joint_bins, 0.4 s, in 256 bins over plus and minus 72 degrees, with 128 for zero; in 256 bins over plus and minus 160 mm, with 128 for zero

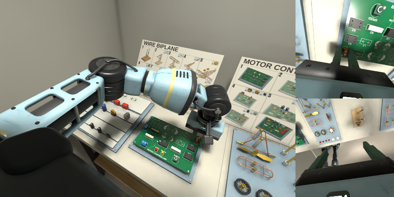R joints 11 128 28 104 128 -90 28, 413 -384 324, 0 0 -100, 0 -100 0, 110. L joints 111 14 -99 84 -92 80 71, 517 28 26, 0 0 -100, -1 100 0, 20. Torso joints 432. Base. Head 31 41. Camera 172 44 492, 64 39 -66, 52 -85 0

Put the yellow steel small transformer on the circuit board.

128 128 128 128 128 128 128 255 131 131 130 131 130 131 125 46 128 128 128 128 128 128
